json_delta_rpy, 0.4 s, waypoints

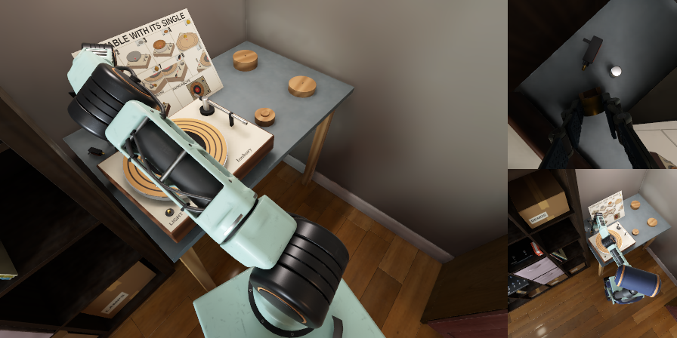R 695 222 856, 4 26 -97, 99 -14 0, 31. Base. Head -29 53. Camera -15 99 1441, 52 -29 -80, -49 -87 0

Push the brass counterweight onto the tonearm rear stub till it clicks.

{"arm": {"position": {"x": 7.6, "y": -124.1, "z": 67.9}, "rotation": {"roll": -0.1, "pitch": -0.2, "yaw": -28.2}, "grip": 0.14}, "base": {"forward": 0.0, "left": -0.1, "turn_left": 0.0}}
